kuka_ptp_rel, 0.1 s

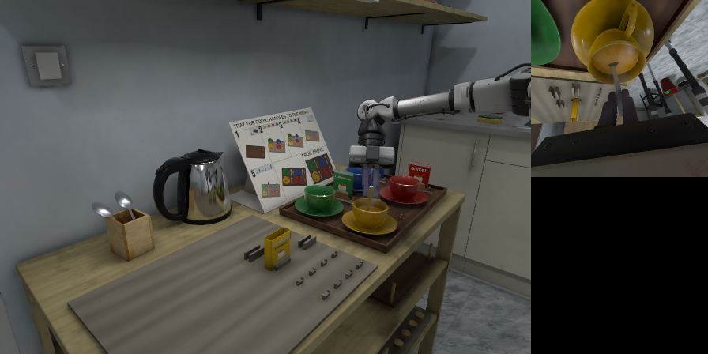R joints 57 97 -106 81 -50 94 59, 704 -102 122, -44 37 -82, -64 -77 0, 10. Torso joints 676. Base. Camera 114 521 461, 83 -45 -34, -48 -88 -1

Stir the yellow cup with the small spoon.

PTP_REL {A1 0.06, A2 0.25, A3 0.20, A4 -0.33, A5 0.17, A6 0.44, A7 -0.23}
GRIP(0.0)
